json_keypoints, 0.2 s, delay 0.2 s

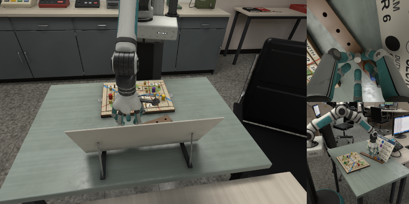R 693 34 63, 0 0 -100, 53 -85 0, 34, tips 0 -25 147, 23 -8 146, 14 20 146, -15 20 146, -24 -8 146. Base. Camera 1196 141 568, -79 -3 -62, -7 100 4
{"arm": {"points": [693.8, 33.6, 183.3, 679.0, 56.6, 63.5, 707.5, 11.2, 63.2], "thumb": [0.0, -24.9, 146.6], "index": [23.5, -7.6, 146.3], "middle": [14.3, 19.8, 146.4], "ring": [-14.7, 20.3, 146.4], "little": [-23.9, -7.6, 146.4]}, "base": [0.0, 0.0, 0.000]}

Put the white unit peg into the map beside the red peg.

{"arm": {"points": [693.9, 33.7, 170.1, 681.7, 53.0, 50.1, 705.6, 15.0, 50.0], "thumb": [0.0, -19.9, 146.6], "index": [19.5, -6.6, 146.3], "middle": [11.3, 15.8, 146.4], "ring": [-11.7, 16.3, 146.4], "little": [-19.9, -6.6, 146.4]}}
